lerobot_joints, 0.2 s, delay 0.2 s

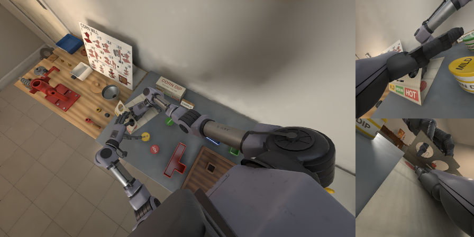R joints 38 -8 39 57 -69 -94, 582 2 788, 10 39 -92, 15 90 40, 29, tips 55 104 74, 30 143 97, 5 152 102, -20 145 97, -44 122 85. L joints 6 -4 99 53 -67 -51, 520 68 878, 21 -48 -85, -59 63 -50, 58, tips 122 -26 45, 22 -65 126, 5 -135 115, -19 -134 108, -43 -116 93. Torso joints 500. Base. Camera 200 -33 1585, 24 -20 -95, -65 -76 0
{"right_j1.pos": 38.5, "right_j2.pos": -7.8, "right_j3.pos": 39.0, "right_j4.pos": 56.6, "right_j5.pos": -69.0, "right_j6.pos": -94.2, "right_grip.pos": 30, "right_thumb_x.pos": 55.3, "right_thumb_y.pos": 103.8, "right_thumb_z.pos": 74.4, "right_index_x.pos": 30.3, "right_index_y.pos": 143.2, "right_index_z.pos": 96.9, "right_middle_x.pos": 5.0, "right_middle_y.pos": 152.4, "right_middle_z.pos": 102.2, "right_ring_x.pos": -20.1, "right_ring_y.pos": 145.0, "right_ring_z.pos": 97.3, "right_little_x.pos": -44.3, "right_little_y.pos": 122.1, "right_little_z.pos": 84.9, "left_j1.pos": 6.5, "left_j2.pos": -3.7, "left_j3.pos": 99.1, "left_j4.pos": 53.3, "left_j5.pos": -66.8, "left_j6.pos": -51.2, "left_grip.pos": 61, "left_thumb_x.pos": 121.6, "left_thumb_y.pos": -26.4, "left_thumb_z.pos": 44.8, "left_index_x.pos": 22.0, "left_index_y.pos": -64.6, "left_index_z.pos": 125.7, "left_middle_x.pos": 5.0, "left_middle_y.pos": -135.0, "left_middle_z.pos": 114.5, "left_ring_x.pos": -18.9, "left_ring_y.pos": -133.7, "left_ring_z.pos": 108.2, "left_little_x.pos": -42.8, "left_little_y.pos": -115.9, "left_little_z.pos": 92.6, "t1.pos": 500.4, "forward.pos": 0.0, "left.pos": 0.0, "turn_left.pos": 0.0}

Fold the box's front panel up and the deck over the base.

{"right_j1.pos": 38.1, "right_j2.pos": -8.6, "right_j3.pos": 39.0, "right_j4.pos": 52.3, "right_j5.pos": -68.1, "right_j6.pos": -92.1, "right_grip.pos": 15, "right_thumb_x.pos": 56.1, "right_thumb_y.pos": 103.9, "right_thumb_z.pos": 74.4, "right_index_x.pos": 28.3, "right_index_y.pos": 132.0, "right_index_z.pos": 108.1, "right_middle_x.pos": 5.0, "right_middle_y.pos": 138.4, "right_middle_z.pos": 116.3, "right_ring_x.pos": -20.1, "right_ring_y.pos": 144.0, "right_ring_z.pos": 98.3, "right_little_x.pos": -44.1, "right_little_y.pos": 122.2, "right_little_z.pos": 84.8, "left_j1.pos": 7.6, "left_j2.pos": -1.2, "left_j3.pos": 95.0, "left_j4.pos": 57.5, "left_j5.pos": -66.9, "left_j6.pos": -54.8, "left_grip.pos": 59, "left_thumb_x.pos": 121.7, "left_thumb_y.pos": -26.5, "left_thumb_z.pos": 45.4, "left_index_x.pos": 21.9, "left_index_y.pos": -64.9, "left_index_z.pos": 125.6, "left_middle_x.pos": 5.0, "left_middle_y.pos": -131.7, "left_middle_z.pos": 116.3, "left_ring_x.pos": -19.2, "left_ring_y.pos": -133.6, "left_ring_z.pos": 108.2, "left_little_x.pos": -42.9, "left_little_y.pos": -117.3, "left_little_z.pos": 91.2, "t1.pos": 499.7, "forward.pos": 0.0, "left.pos": 0.0, "turn_left.pos": 0.0}
